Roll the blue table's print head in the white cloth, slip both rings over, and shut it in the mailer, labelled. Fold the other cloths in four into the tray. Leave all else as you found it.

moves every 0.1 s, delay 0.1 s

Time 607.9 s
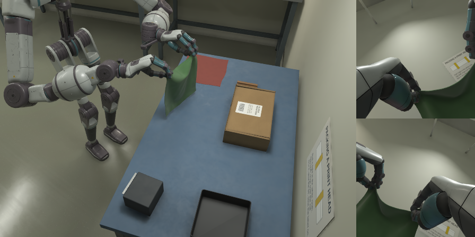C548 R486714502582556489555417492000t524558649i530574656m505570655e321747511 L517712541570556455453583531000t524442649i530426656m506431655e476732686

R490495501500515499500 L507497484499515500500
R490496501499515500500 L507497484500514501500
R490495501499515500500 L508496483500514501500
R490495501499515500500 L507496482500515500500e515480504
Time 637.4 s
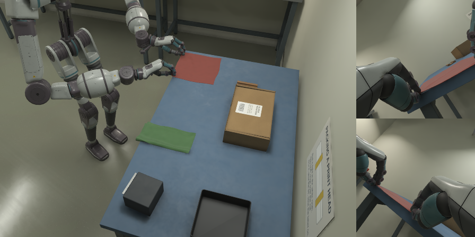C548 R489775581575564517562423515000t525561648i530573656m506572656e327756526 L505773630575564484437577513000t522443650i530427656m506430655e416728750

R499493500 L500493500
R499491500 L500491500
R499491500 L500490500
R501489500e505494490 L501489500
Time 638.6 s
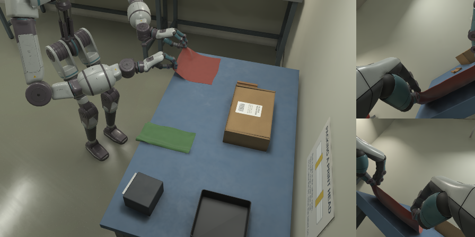C548 R492762580576563517561422514000t525561648i530574656m506569655e333750515 L508759629576563484438577513000t523443650i530427656m506431655e420724752

hold
L500500500
hold
hold
hold
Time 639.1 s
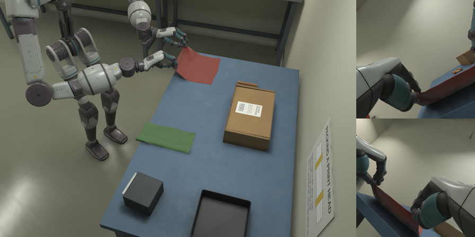C548 R492761580576563517561422514000t525561648i530574656m506569655e334750515 L508758629576563484438578513000t523443650i530427656m506431655e421724752

R502498500 L501498500
R503495499 L503495499500500499500
R506490498500500499500 L506490498e507498500
R507487497 L508487498e510496499
R510484497501500499500 L510484497499500499500e511496499
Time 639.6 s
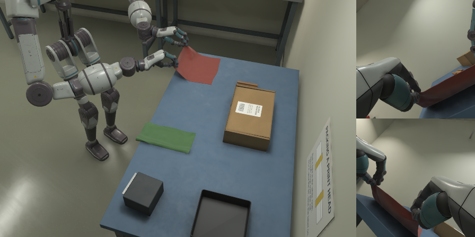C548 R494758580576562517561422514000t525561648i530574656m506569655e336749513 L509755628576562484439578513000t523443650i530427656m506431655e423724752

R511481496 L511482497499500498500
R510484497501500499500 L511483497
R511481497500500498500 L511481497500500498500
R511481497500500498500 L511481496
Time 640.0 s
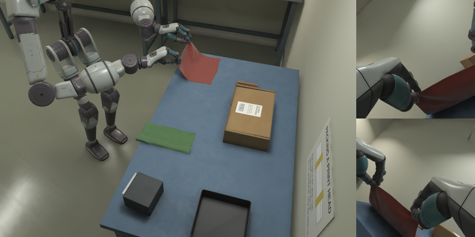C548 R498751578577561518560421513000t525561648i530574656m506569655e341746510 L514748627577561484440579513000t523443650i530427656m506431655e427722751

R511481497500500498500 L511482497e512496498
R510483497 L511482497500500499500e512496498
R509485497 L510485497500500498500e510497498
R507488498500500499500 L507489498e507498498
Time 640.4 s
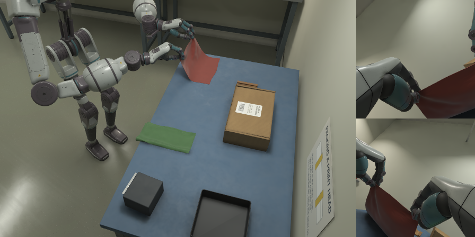C548 R503744577578560518558420513000t525561648i530574656m506569655e346743507 L518741626578560484442580513000t523443650i530427656m506431655e431721750

R504491498 L505492498
L502496499
hold
R500500500
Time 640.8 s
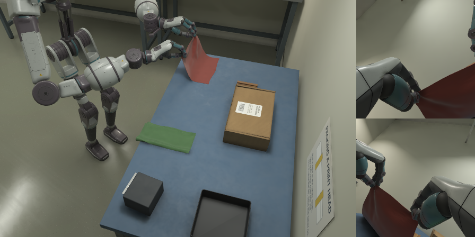C548 R504741577579559518557419513000t525561648i530574656m506569655e348742507 L520738625579559484442581512000t523443650i530427656m506431655e432721750

hold
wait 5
R501498500 L501497500
R502494499 L503494499500501500500
R503489498500501499500 L506490497499502500500
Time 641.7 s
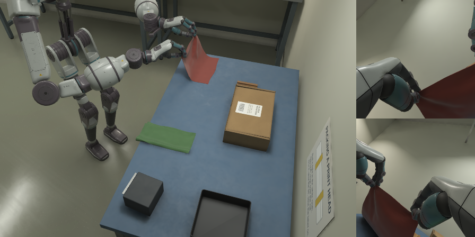C548 R505740577579559518557419513000t525561648i530574656m506569655e348741506 L520737625579559483443581512000t523443650i530427656m506431655e433720750

R504486497500503499500 L508487495499502499500
R506482496501504499500 L511481494500503499500e515490501
R507477495501504499500e511492494 L513476493500504499500e520485502
R508474494500504499500e513489492 L516473492500504499500e522482502
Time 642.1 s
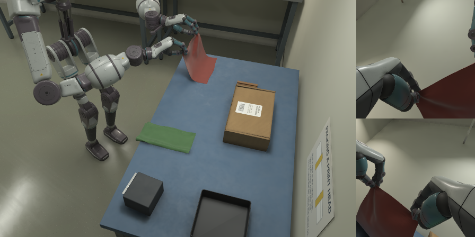C548 R506734575580558515557418511000t524561648i530574656m506569655e351740505 L524731623579558480444582514000t523443650i530427656m506431655e438717750

R508472494500504499500 L516474491500504499500e521483501
R507474494500505499500 L516474491500505499500e520482501
R506475494500506499500 L515474490499506499500e519482501
R503477494500507499500 L513476488499507499500e518482501
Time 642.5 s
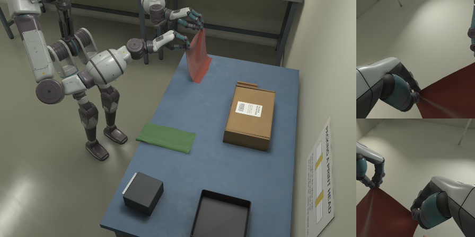C548 R510723572582557510556418507000t524561648i530574656m506569655e356736504 L530721619578557475446582518000t523443649i530427656m506431655e447710751

R501480494500508499500 L511481486499508499500e518483500
R497484492500509499500 L510484483500509499500
R494489492500511499500 L508489480500511500500
R491490491500513499500 L506490477500512500500
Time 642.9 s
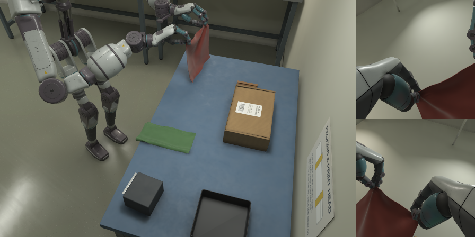C548 R509716569583556502556417501000t524561648i530574656m506569655e357739506 L534714613576556466449583523000t523443649i530427656m506431655e454703750

R488494492500513500500 L504494476499513500500
R487495492500514500500e496514519 L504495475499514500500
R487495491500514500500e497513520 L505496475499515500500
R488495491500515499500e499514521 L505496474500515500500
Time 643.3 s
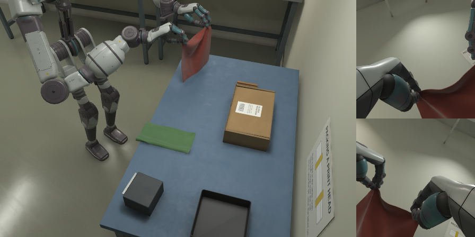C548 R505713565582556487555417490000t524561648i530574656m506569655e356744513 L536711602568556453454583532000t523443649i530427656m506431655e458701748

R488498492500514500500e500515522 L504497475500514500500
R488497492499514500500e501514522 L504496474500514500500
R488496491499514500500e502512522 L504495474499514500500
R488495492500515500500e504511522 L505496474500514500500
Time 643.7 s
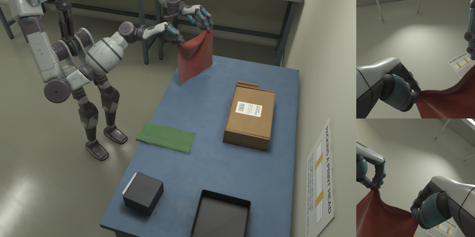C548 R500712561578556471552417480000t524561648i530574656m506569655e356750521 L537709591558556441461583540000t523442649i530427656m506431655e464700744

R489496491500515500500 L504497474500515501500
R490495492500514500500 L504496473500515500500
R491498492500514500500 L503498473499514501500
R492498493500514500500 L501499472499514500500
